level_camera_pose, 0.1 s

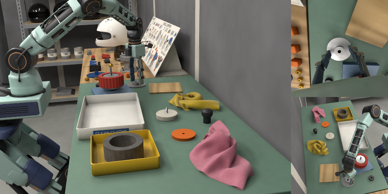R -65 445 1644, 0 100 0, 56 0 -83, 71. Base. Camera 480, -1 31 95, 100 4 0
R484611661500600500556500417071 B500500500

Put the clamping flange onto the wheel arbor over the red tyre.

R484612661499600500557500418060
